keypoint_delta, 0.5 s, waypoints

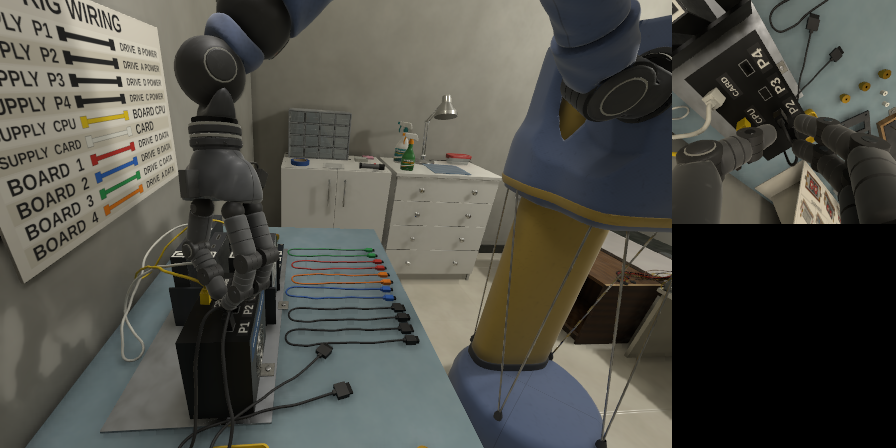R -124 247 325, 8 96 -26, 86 -20 -47, 17, tips 0 -20 176, 15 20 177, -15 20 177. Base. Camera 1231, 3 41 91, 100 -7 0

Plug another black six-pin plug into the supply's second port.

R499502501494502503508499496t500496501i500503501m500503502 B500500500
